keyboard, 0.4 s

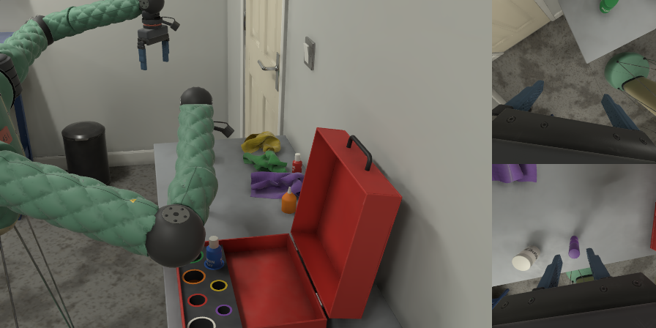R -126 714 1368, 0 100 0, 17 0 -99, 47. L -313 548 1892, 0 100 0, -50 0 -86, 110. Base. Camera 831, 0 45 90, 100 -1 0

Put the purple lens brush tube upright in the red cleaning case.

R> f20
